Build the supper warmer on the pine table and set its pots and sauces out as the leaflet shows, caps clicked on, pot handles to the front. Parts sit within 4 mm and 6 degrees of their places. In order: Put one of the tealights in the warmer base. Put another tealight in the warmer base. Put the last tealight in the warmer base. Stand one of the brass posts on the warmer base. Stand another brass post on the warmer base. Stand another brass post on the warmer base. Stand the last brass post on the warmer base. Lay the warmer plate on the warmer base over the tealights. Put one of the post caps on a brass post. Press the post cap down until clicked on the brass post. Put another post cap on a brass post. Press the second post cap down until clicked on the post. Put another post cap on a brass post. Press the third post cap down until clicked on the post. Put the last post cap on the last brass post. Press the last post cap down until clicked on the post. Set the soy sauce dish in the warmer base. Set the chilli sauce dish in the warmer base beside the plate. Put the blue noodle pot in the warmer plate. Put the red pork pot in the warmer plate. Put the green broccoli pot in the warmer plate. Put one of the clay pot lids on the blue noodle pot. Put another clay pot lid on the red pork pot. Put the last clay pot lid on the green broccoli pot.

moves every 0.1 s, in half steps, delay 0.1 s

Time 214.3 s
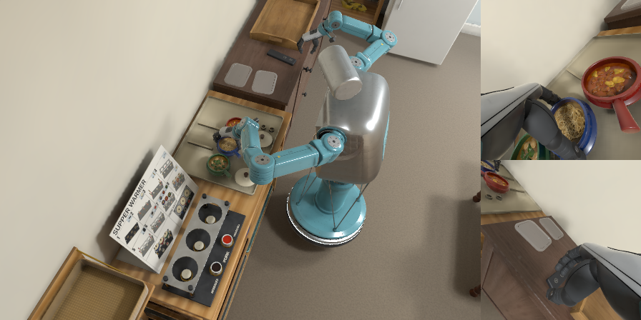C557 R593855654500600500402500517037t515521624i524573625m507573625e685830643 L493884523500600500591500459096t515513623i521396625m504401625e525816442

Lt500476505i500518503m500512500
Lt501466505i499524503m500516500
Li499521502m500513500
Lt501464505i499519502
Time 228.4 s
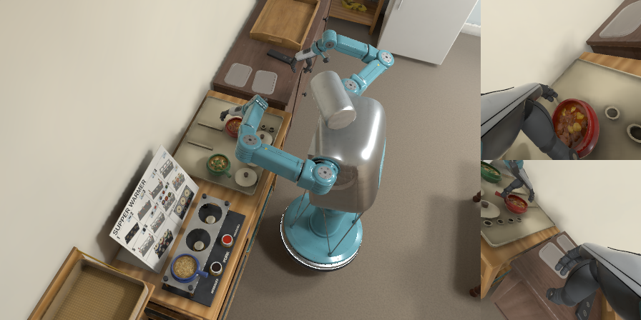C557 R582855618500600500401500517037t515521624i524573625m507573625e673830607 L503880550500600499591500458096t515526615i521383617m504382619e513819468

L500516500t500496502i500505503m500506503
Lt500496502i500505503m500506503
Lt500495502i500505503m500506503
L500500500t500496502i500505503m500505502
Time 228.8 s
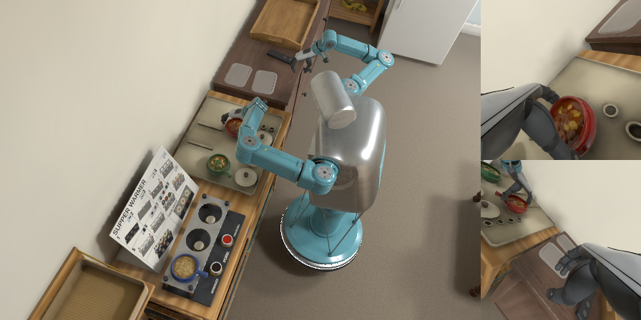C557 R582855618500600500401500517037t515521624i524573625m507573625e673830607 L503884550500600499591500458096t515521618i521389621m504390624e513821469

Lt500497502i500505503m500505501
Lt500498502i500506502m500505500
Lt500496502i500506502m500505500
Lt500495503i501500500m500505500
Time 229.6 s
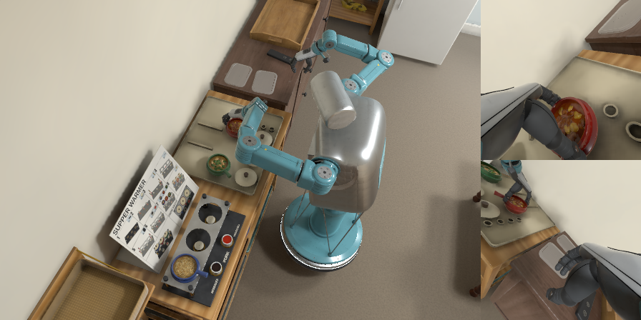C557 R582855618500600500401500517037t515521624i524573625m507573625e673830607 L503884550500600500591500458096t515513623i521396625m504401625e513821469

Lt500483504i499511503m500506501
Lt500472504i499517503m500510500
Lt500469504i499517503m500511500
Lt501466504i499520502m500515499
L500494500
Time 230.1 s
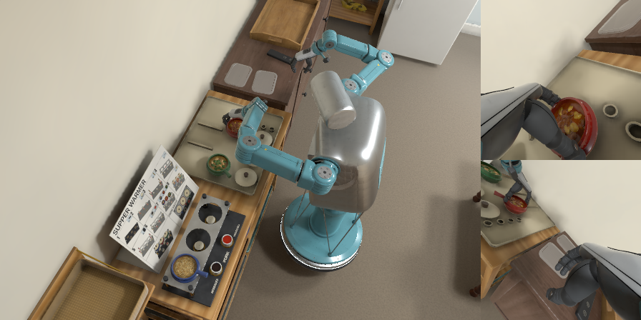C557 R582855618500600500401500517037t515521624i524573625m507573625e673830607 L503884550500600499591500458094t515511623i521401626m504402625e513821469

L500482500
L498462495502500501500t500467504
L495444487502498501500e497462483
L490434465500494500500
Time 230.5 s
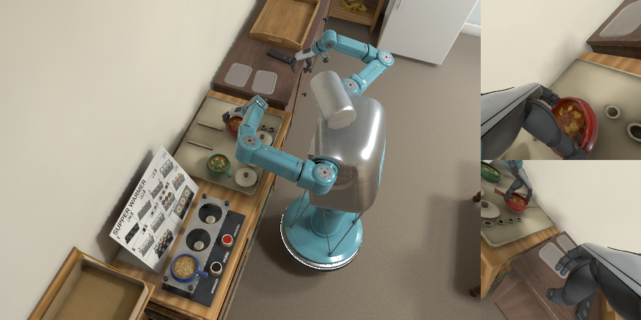C557 R582855618500600500401500517037t515521624i524573625m507573625e673830607 L503879549500600500591500458094t516511623i521402626m503403625e513819468

L484432440500492500500
L478442415500490500500
L474458400500488500500e481472408
L473470393500488500500e486478401
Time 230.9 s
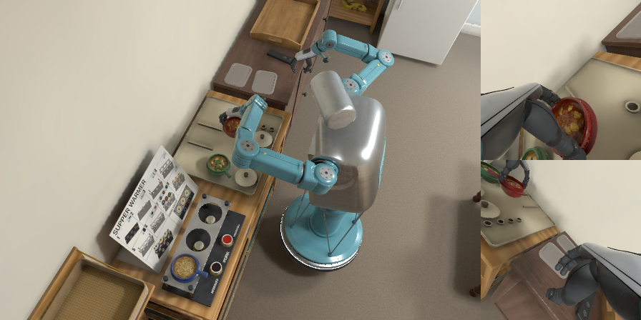C557 R582855618500600500401500517037t515521624i524573625m507573625e673830606 L499867536499600500593501464094t516511623i521402626m503403625e510811457

L472476390498488499500e492486399
L472478388498488499500e499488398
L472482388498488499500t498467504i500517502m501515500e505492394
L470482389498488499500e513492396
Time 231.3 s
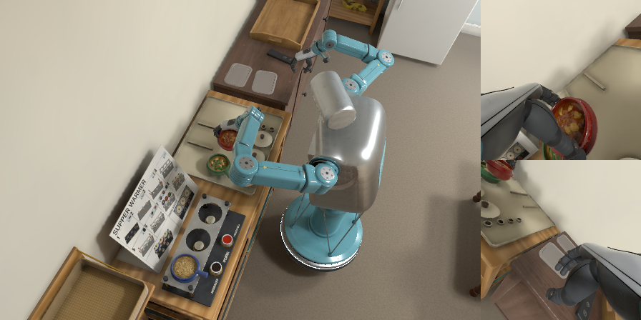C557 R582855618500600500401500517037t515521624i524573625m507573625e673830606 L494862513499600500596501472094t516511623i521402626m503403625e508808435

L470480389498488499500e520498395
L472480390500488500500e527502398
L473480391500488500500e534504397
L473482391498488499500e540506404
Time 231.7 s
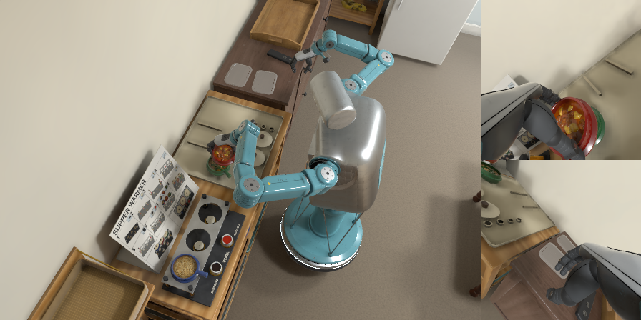C557 R582855618500600500401500517037t515521624i524573625m507573625e673830606 L488859490499600501598501480094t514511623i522402626m504403625e512808413

L472480390498488499500e546510411
L472480390498488499500t501467504e550512415
L472480390500488500500
L472482390500488500500
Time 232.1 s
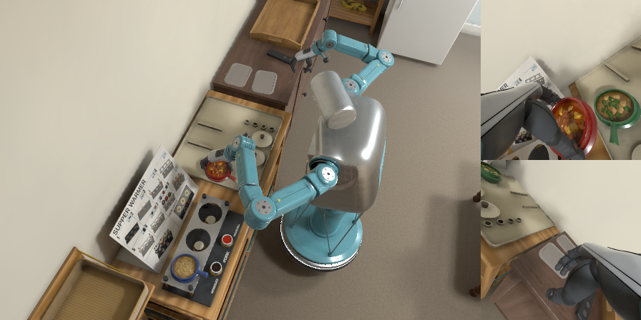C557 R582855618500600500401500517037t515521624i524573625m507573625e673830606 L482855467500600500599500489094t514511623i522402626m504403625e522810394

L471480392498488499500
L471480392498488499500
L473480393500488500500
L473480391500488500500
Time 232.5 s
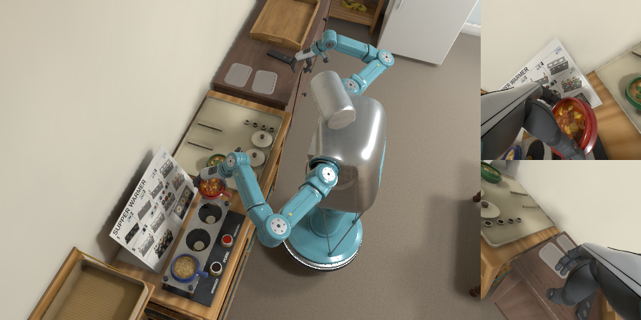C557 R582855618500600500401500517037t515521624i524573625m507573625e673830606 L476852444500600500600500497094t514511623i522402626m504403625e534815380

L472480390500488500500t502467504i498517502
L472484390498488499500
L472488390497488501500
L473498393499488502500
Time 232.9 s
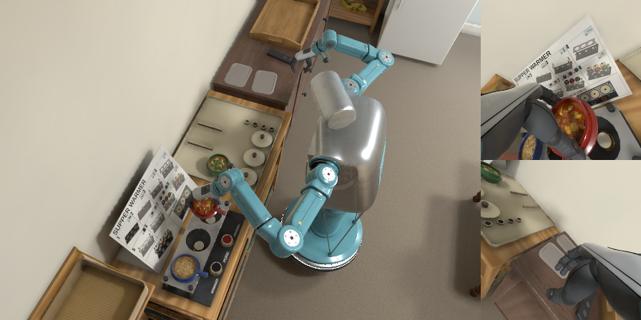C557 R582855618500600500401500517037t515521624i524573625m507573625e673830606 L471848421500600500600500506094t515511623i521402626m504403625e544819372

L473514397500488500500
L479532413500490500500
L486546440
L494548466
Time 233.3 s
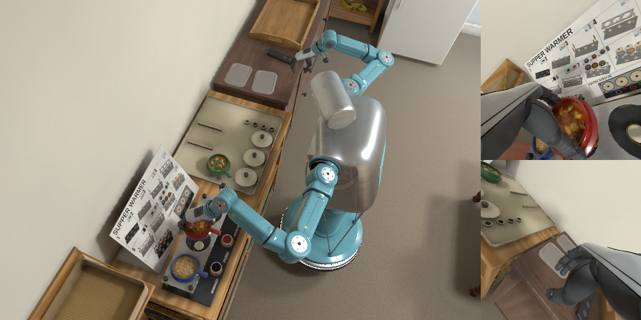C557 R582855618500600500401500517037t515521624i524573625m507573625e673830606 L466851402500600501599500512094t516511623i521402626m504403625e551823369

L496540485
L499524497
L500510500
hold
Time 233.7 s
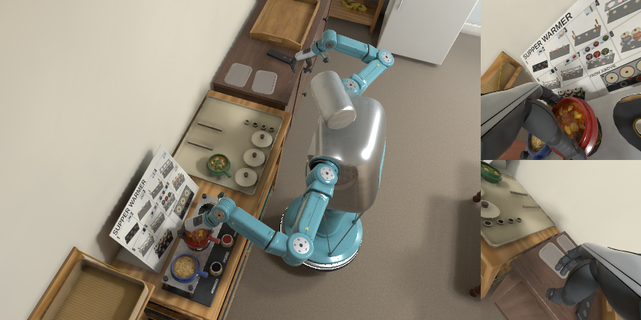C557 R582855618500600500401500517037t515521624i524573625m507573625e673830606 L465860398500600500599500513094t516511623i521402626m504403625e554824367

Lt499467504
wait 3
L501496503
hold
hold
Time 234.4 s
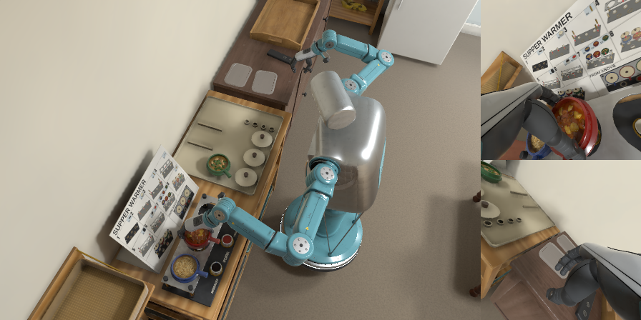C557 R582855618500600500401500517037t515521624i524573625m507573625e673830606 L465860398500600500599500513094t515511623i521402626m504403625e554824367

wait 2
L501500498500504500500
L501502498
L501506498500504500500
L500508500
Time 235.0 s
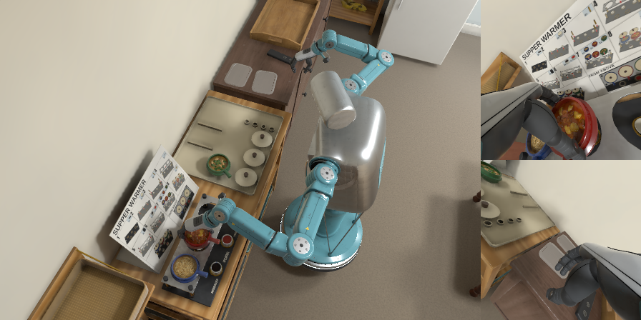C557 R582855618500600500401500517037t515521624i524573625m507573625e673830606 L465861398500600500599500511094t515511623i521402626m504403625e554824367

L500508500t498468504i500517502
L500508500
L500510500
L502510501
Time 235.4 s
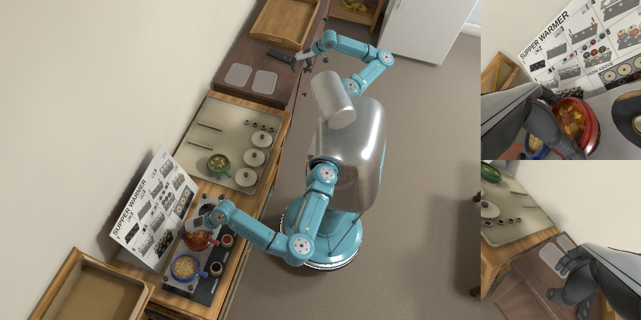C557 R582855618500600500401500517037t515521624i524573625m507573625e673830606 L465863398500600500599500510094t514511623i522402626m504403625e554825367

L502508501
L500508500
L500508500
L500508500t501468504i499516502
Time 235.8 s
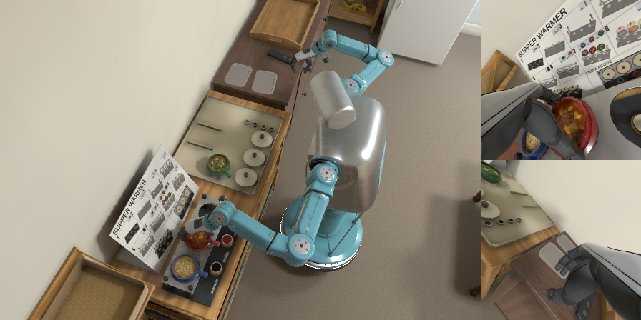C557 R582855618500600500401500517037t515521624i524573625m507573625e673830606 L465865398500600500599500510094t514511623i522402626m504403625e555825367

L499508502
L500508500
L500508500
L500508500
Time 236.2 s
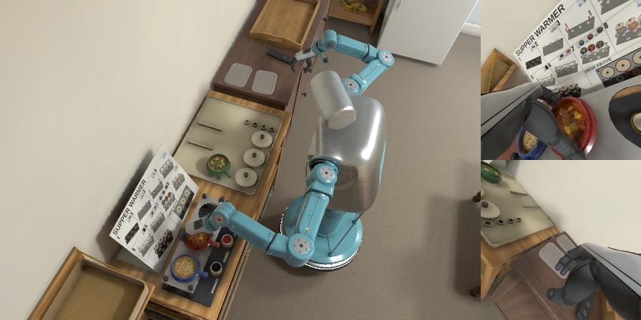C557 R582855618500600500401500517037t515521624i524573625m507573625e673830606 L465868398500600500599500510094t514511623i522402626m504403625e555825367

L502508501
L502508501
L500508500
L500510500
